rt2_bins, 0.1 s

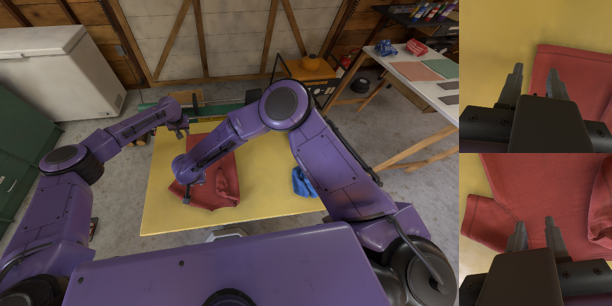R 385 99 49, 17 2 -99, -1 -100 -2, 28. L 654 156 74, 21 0 -98, 0 -100 0, 36. Base. Head -8 58. Camera 119 -10 687, 53 -7 -85, -14 -99 0

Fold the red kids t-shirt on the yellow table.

0 129 141 129 128 128 128 167 130 128 126 128 128 128 158 128 128 128 128 128
